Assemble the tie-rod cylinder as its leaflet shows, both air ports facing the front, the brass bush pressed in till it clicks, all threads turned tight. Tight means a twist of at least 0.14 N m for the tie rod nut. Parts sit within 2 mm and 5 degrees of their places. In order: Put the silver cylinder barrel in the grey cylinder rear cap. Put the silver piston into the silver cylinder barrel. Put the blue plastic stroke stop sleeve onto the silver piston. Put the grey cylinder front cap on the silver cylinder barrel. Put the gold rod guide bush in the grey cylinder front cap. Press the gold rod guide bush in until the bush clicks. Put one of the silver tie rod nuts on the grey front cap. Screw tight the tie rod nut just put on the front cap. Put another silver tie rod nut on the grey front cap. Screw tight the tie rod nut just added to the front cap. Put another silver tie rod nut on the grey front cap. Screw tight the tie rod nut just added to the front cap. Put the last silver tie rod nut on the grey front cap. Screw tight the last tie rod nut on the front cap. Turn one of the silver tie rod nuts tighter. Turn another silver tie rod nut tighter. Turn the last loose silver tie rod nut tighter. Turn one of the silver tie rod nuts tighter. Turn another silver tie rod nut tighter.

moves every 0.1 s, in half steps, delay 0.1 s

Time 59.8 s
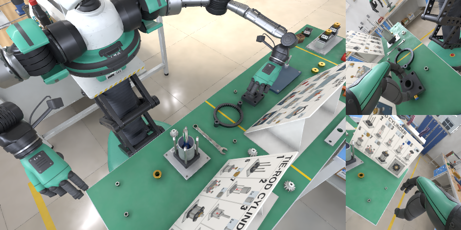C553 R429631296500600500571500430052t515513624i524580626m506580625r490540566l478539559e331597337 L578674402500600500575500566040t515481624i524426625m506426625r490460566l479461560e543609473

L498520501i500505500m500505500
L498510501t500496500i500505500m500505500
Lt500496500i500505500
Li500505500m500505500
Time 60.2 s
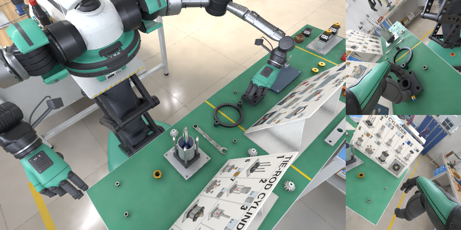C553 R429631296500600500571500430052t515513624i524580626m506580625r490540566l478539559e331597337 L577676402500600500575500566032t515478624i524431626m506432625r490460566l479461560e543610473

Lt500495500i500506500m500504500
L501506502t500495500i500501500m500505500
Lt501494499i499504499m500502499
Lt502481495i498510497m499508497r500499498l500500498
Lt503469489i498517495m499514494r500500497
Lt504466487i498519494m499516493l501500497
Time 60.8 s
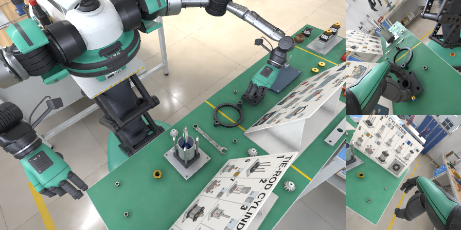C553 R429631296500600500571500430052t515513624i524580626m506580625r490540566l478539559e331597337 L577676402500600500575500566027t515475624i523433626m506434625r490460565l479461559e543610473

Lt504466487i498520494m500517493r500500497l501499497
Lr500500497
Li497520493r500500497l500500498
L501502502r500500497l500500498
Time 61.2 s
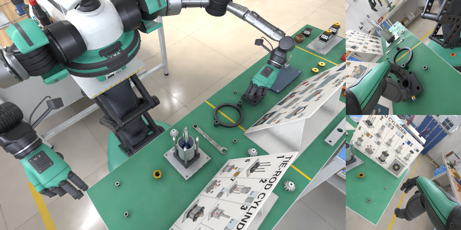C553 R429631296500600500571500430052t515513624i524580626m506580625r490540566l478539559e331597337 L578676402500600499575500566025t515475624i525434626m507435625r490460561l479460555e543610473

L501480502
L497454502500498500500r500499497l500499498
L476430495500492500500t504469488i496517494m498515494l500499498
L452422488500482500500t505465486i496519493m498516493
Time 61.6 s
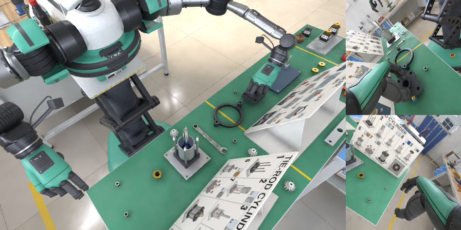C553 R430631296500600500571500430052t515513624i524580626m506580625r490540566l478539559e331597337 L577670402500600500574500567025t514475624i525434626m507435625r491459558l479460553e542607476

L425434478500472500500r499499499l500499498
L408450473500466500500r499499499
L401460466500462500500l500499499
L403458459498460501500
